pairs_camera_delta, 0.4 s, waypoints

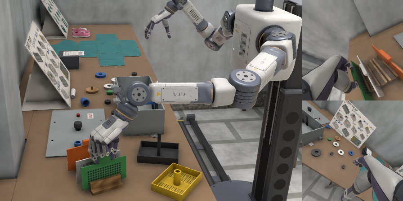R 37 -334 2090, -3 92 40, -98 5 -17, 96, tips 15 -12 123, 21 106 124, 4 106 125, -13 107 122, -28 104 102. L -141 171 1204, -3 92 40, 86 -18 47, 20, tips 15 -22 124, 15 -71 125, 6 -43 70, -10 -40 62, -21 -39 56. Base. Camera 752, 3 -92 -40

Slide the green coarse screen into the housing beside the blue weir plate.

R: thumb thumb_x=+0 thumb_y=+0 thumb_z=+0 index index_x=+0 index_y=+0 index_z=+0 ring ring_x=+0 ring_y=+0 ring_z=+0 | L: position x=+0 y=-15 z=-6 grip=-15 thumb thumb_x=+2 thumb_y=-25 thumb_z=-7 index index_x=+4 index_y=+25 index_z=-7 middle middle_x=+0 middle_y=+0 middle_z=-4 ring ring_x=+0 ring_y=+0 ring_z=-4 little little_x=+0 little_y=+0 little_z=-2 | base forward=+0 left=+0 turn_left=+0.0
